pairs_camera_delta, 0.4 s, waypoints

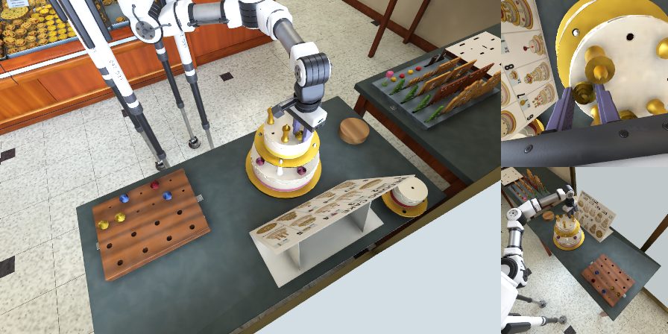R 152 -99 741, 6 53 84, -59 -67 46, 29. Base. Camera 825, -3 -54 -84

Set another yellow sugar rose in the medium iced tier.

position x=+0 y=+2 z=+3 rotation rx=-0.1 ry=+0.0 rz=+0.0 grip=+11 | base forward=+0 left=+0 turn_left=+0.0
